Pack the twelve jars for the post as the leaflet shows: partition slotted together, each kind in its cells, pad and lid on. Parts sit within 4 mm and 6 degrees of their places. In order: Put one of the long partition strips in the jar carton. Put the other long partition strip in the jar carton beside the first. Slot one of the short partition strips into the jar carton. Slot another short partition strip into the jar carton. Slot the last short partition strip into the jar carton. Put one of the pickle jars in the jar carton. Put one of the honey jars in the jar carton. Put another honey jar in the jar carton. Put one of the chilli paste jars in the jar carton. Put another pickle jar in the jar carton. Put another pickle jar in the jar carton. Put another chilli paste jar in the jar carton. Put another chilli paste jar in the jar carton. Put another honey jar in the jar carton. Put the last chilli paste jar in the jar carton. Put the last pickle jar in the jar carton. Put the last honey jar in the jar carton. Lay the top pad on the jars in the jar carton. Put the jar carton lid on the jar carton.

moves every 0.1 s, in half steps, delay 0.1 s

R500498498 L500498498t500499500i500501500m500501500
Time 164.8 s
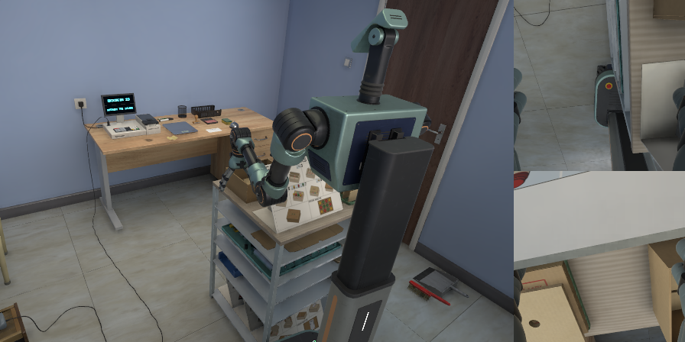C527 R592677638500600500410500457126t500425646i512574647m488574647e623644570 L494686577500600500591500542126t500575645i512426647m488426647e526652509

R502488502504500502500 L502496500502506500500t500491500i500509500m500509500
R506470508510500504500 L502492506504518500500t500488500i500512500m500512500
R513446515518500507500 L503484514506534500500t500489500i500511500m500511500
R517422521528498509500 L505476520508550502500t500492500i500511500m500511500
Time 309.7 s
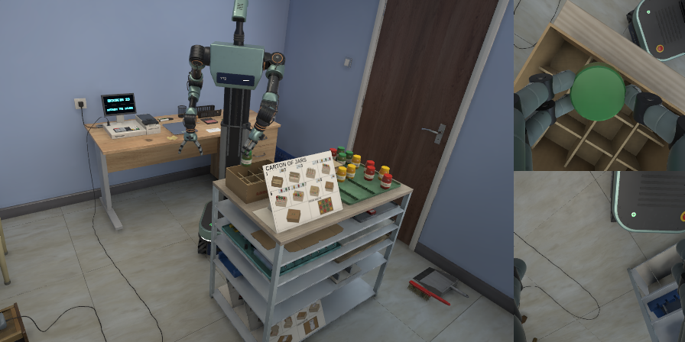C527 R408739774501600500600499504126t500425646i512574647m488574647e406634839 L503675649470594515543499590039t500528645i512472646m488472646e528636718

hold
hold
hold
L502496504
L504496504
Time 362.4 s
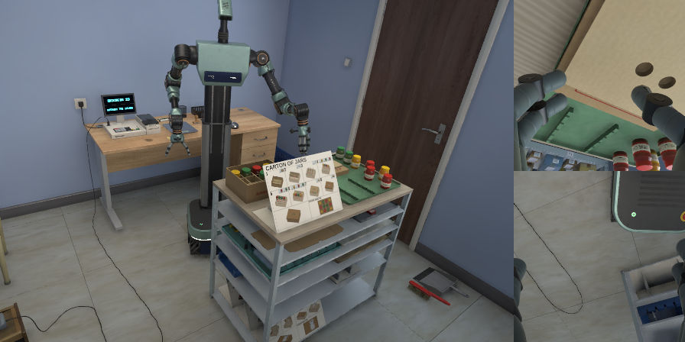C527 R388739763501600500595499530126t500425646i512574647m488574647e369634825 L593687704525596489538500593056t500537645i512464646m488464647e561643788

L587498578502460504500
L587498580502460504500
L585498578500462502500
L587496578500462502500
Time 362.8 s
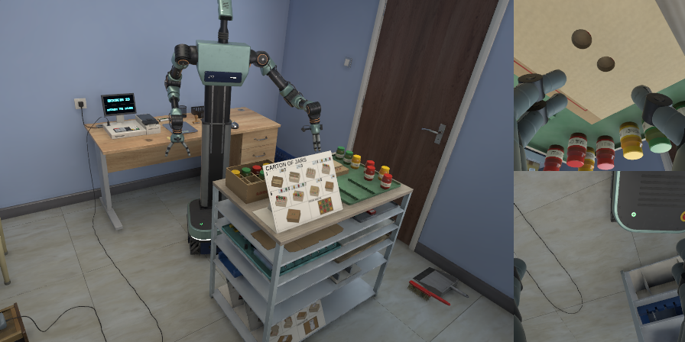C527 R388739763501600500595499530126t500425646i512574647m488574647e369634825 L612687722525597498508500600056t500537645i512464646m488464647e575631800

L585496578500464504500
L585498578500466504500
L587498580500468502500
L587496578500470502500
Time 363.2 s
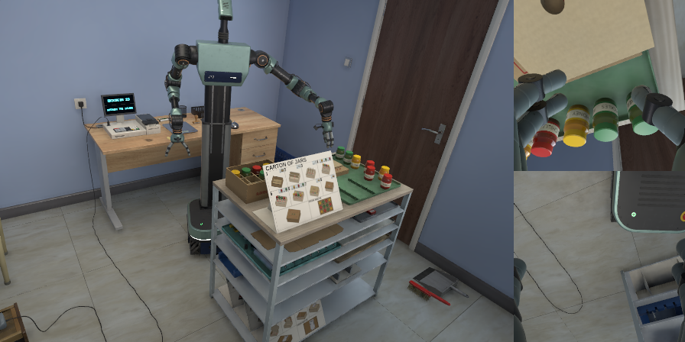C527 R388739763501600500595499530126t500425646i512574647m488574647e369634825 L632687739522597504481500598056t500537645i512464646m488464647e584617807

L585496578500472502500
L583500577500476500500
L575512569500482500500
L560524554500486500500
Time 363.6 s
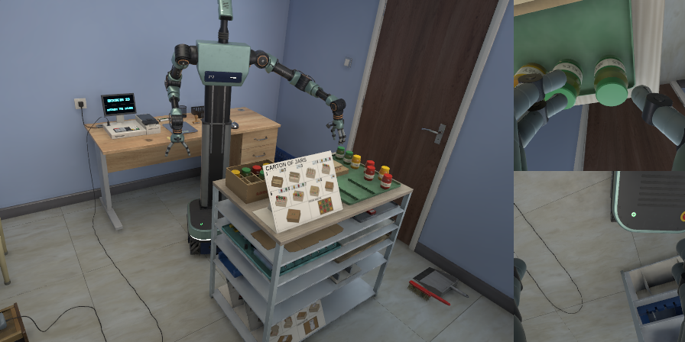C527 R388739763501600500595499530126t500425646i512574647m488574647e369634825 L651687756519598508462500592056t500537645i512464646m488464647e586613807

L535534531500492498500
L512536512
L500522502
hold
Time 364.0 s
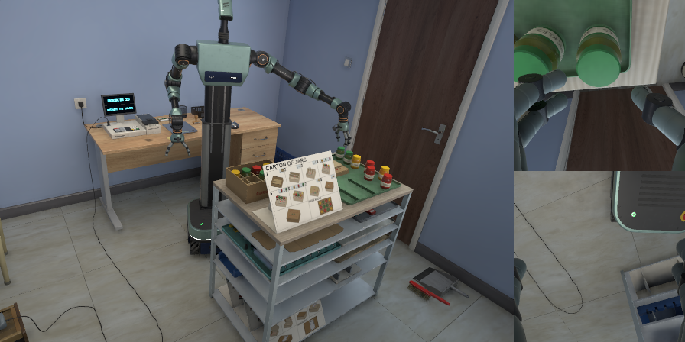C527 R389739763501600500595499530126t500425646i512574647m488574647e369634825 L658695763519598509457500590056t500537645i512464646m488464647e584617802

L498498500500500500500
hold
hold
hold
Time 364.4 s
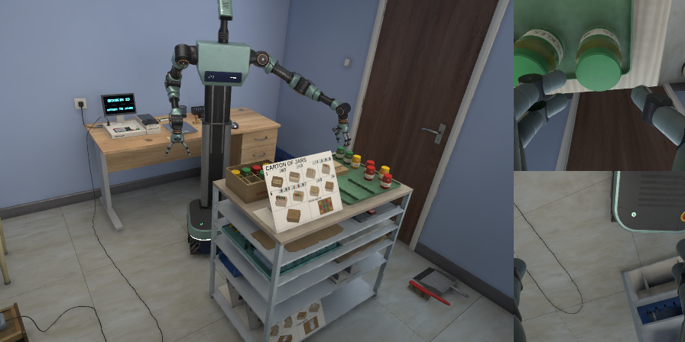C527 R388739763501600500595499530126t500425646i512574647m488574647e369634825 L658695762519598509457500590056t500537645i512464646m488464647e584617801

hold
L496496500
L494496498
hold
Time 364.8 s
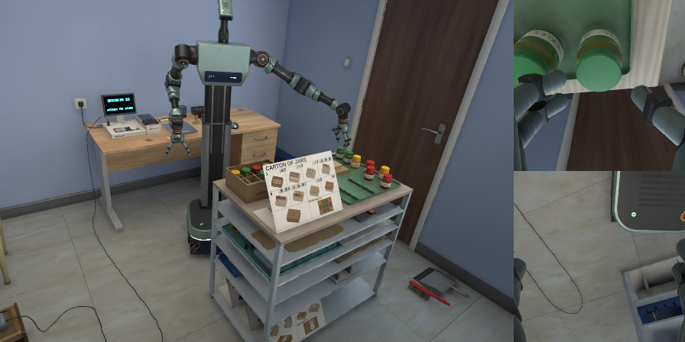C527 R388739763501600500595499530126t500425646i512574647m488574647e369634825 L658695762519598509457500590056t500537645i512464646m488464647e584617802

hold
hold
L498516502t500498500i500502500m500502500
L498532502t500494499i500505499m500505499
L496536500t500498500i500502500m500502500
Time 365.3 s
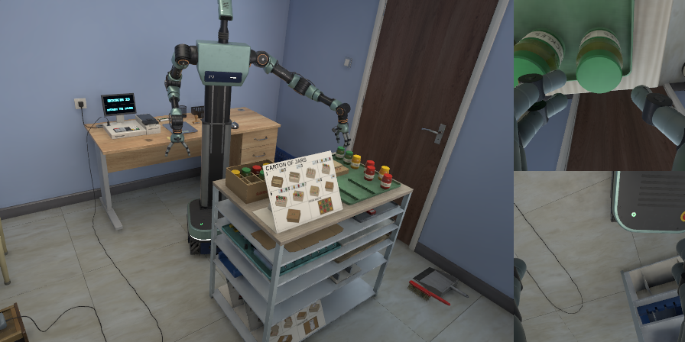C527 R388739763501600500595499530126t500425646i512574647m488574647e369634825 L657698762518598509457500590055t500536645i512464646m488464647e583619799

L498526500t500491499i500507499m500507499
L498514500t500501501i500500501m500500501
Lt500495500i500504500m500505500
Lt500503501i500498501m500499501
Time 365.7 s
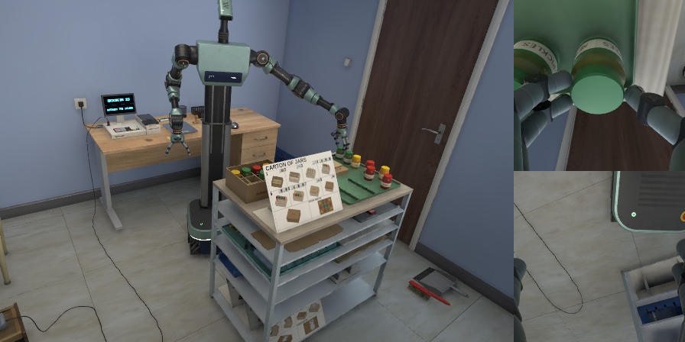C527 R389739763501600500595499530126t500425646i512574647m488574647e369634825 L657703762518598509457500590046t500531645i512469646m488468647e582621796

Lt500497500i500504500m500504500
Lt500500501i500505500m500505500
hold
Lt500499500i500501500m500501500
Lt500487496i500506498m500507498
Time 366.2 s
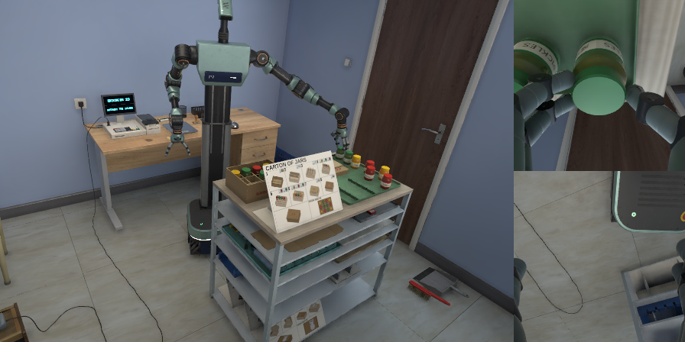C527 R388739763501600500595499530126t500425646i512574647m488574647e369634825 L657703762519598509457500590043t500532646i512472647m488472647e582621796

Lt500477492i500514496m500515495
L498494502t500473490i500519494m500520494
L498480502t500475491m500519494
L498462500m500520494
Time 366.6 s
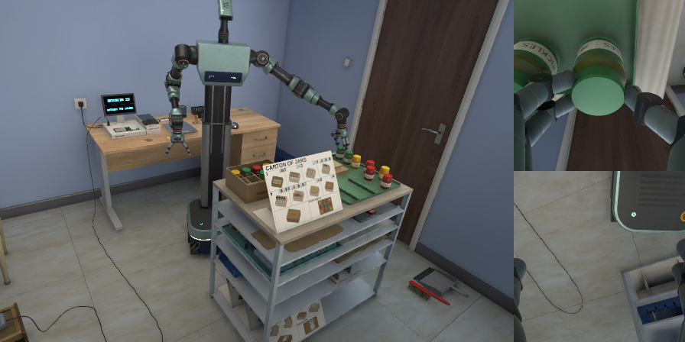C527 R389739763501600500595499530126t500425646i512574647m488574647e369634825 L657703762518598509457500590039t500528645i512472646m488472646e582621798

L498438500t500477492m500519494
L498416502i500518495
L498402502
L496400500t500478492
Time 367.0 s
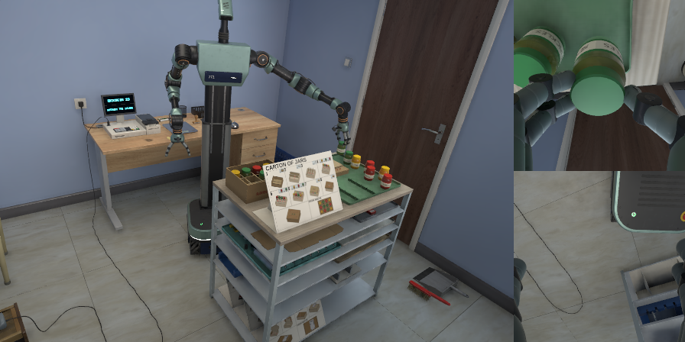C527 R389739763501600500595499530126t500425646i512574647m488574647e369634825 L658689762519598509457500590039t500528645i512472646m488472646e587610807

L496416500m500518495
L496444500
L496468498
hold
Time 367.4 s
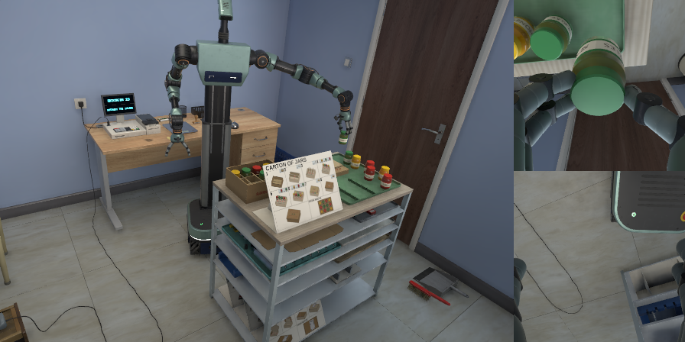C527 R388739763501600500595499530126t500425646i512574647m488574647e369634825 L657674762519598509457500590039t500528645i512472646m488472646e590598810

hold
L498496502
B500501499
B503508493
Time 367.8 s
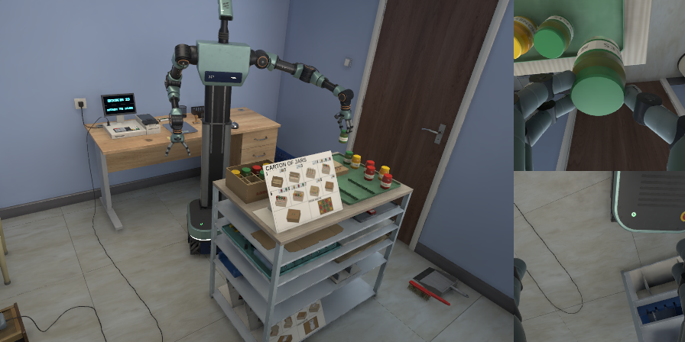C527 R389739763501600500595499530126t500425646i512574647m488574647e369634825 L658674762519598509457500590039t500528645i512472646m488472646e590598810

B509520481
L502502498502500500500 B516533469
B522543459
B525550452
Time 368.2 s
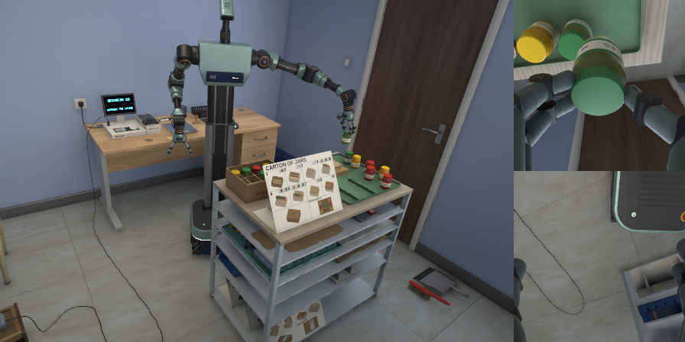C527 R396739766502600500597499523126t500425646i512574647m488574647e385634829 L663672746520598508463500593039t500528645i512472646m488472646e604599794

B525552451
B524549453
B521541459
L486484503 B516531469
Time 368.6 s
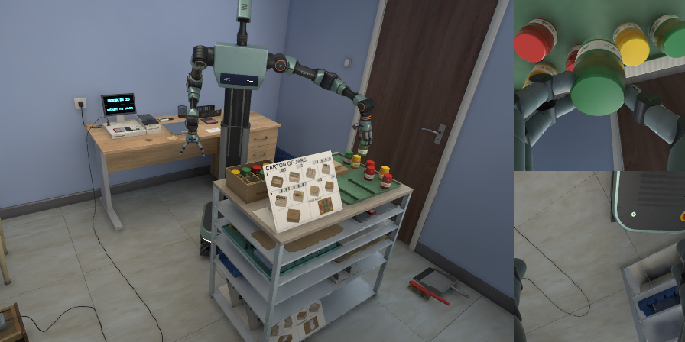C527 R417738767500600500600500509126t500425646i512574647m488574647e412634832 L679675708520598506477499597039t500528645i512472646m488472646e624599767

B509518482
hold
hold
hold
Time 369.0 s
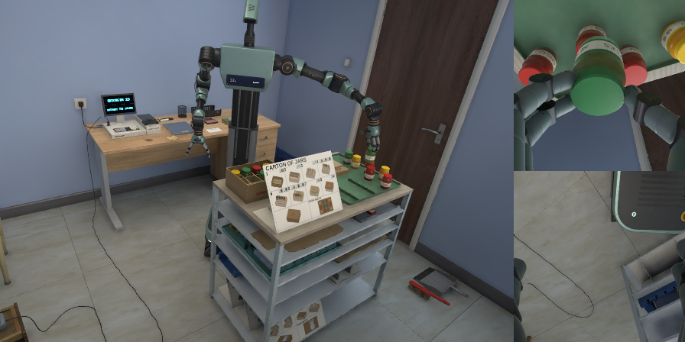C527 R421739766501600500600499504126t500425646i512574647m488574647e418634832 L681674695520598505482499598039t500528645i512472646m488472646e628598760

hold
hold
hold
hold
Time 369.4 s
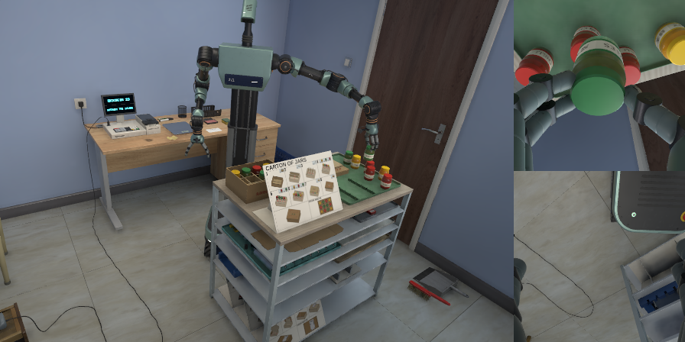C527 R421739767501600500600499505126t500425646i512574647m488574647e418634832 L680674697520598505481499598039t500528645i512472646m488472646e628599760

hold
hold
hold
L480496495500504500500
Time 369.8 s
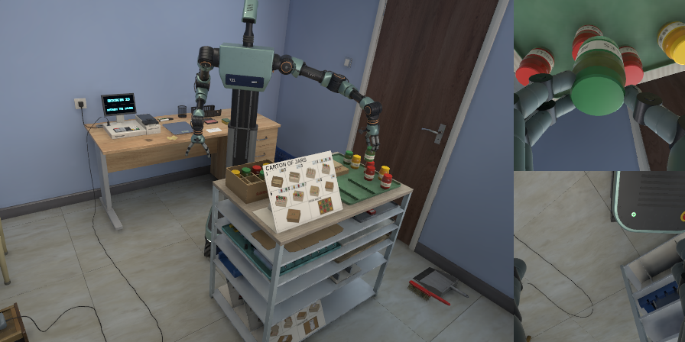C527 R421739767501600500600499505126t500425646i512574647m488574647e418634832 L681674697521598505481499598039t500528645i512472646m488472646e628599760

L461498484500510500500
L433496471500520500500
L411494462500528500500
L394496456500536500500
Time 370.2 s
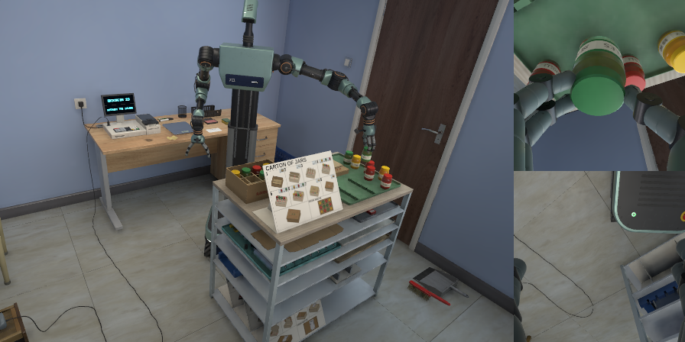C527 R421739767501600500600499505126t500425646i512574647m488574647e418634832 L670674692521598502493499600039t500528645i512472646m488472646e629593761

L388496453500542500500
L386496453500546502500
L390498453500550502500
L390498453498554502500
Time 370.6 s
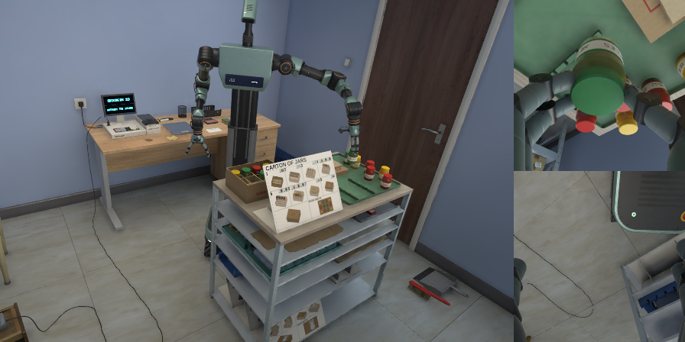C527 R421739767501600500600499505126t500425646i512574647m488574647e418634832 L646674681521598496525499597039t500528645i512472646m488472646e627603761

L388496455498558500500
L384496455500562500500
L386496455500562500500
L384498455500564500500
